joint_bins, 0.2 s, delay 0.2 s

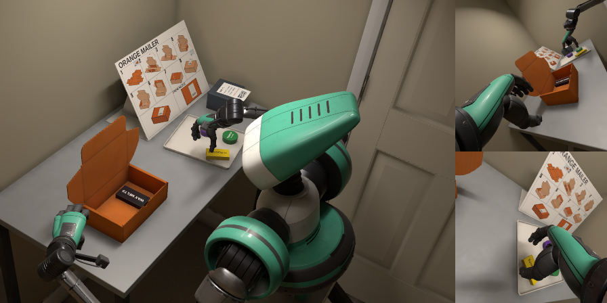R joints 34 74 -21 128 47 -84 60, 483 -322 900, 0 -3 -100, 95 -31 1, 62, tips 15 8 124, 23 85 125, 7 85 126, -10 40 66, -22 39 59. L joints 22 42 15 106 102 -77 -48, 504 261 965, 28 -51 -81, -40 71 -58, 57, tips 14 -11 124, 21 -83 125, 4 -83 125, -12 -84 121, -27 -86 109. Torso joints 193. Base. Camera -243 1056 2158, 32 -70 -64, -86 -50 12

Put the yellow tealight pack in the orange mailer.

127 125 130 118 121 102 166 164 128 128 128 128 128 128 128 128 128 128 128 128 128 128 128 128 128 128 128 128 128 128 152 128 128 128 128 128 128 128 128 128 128 128 128 128 128 128 128 128 128 128
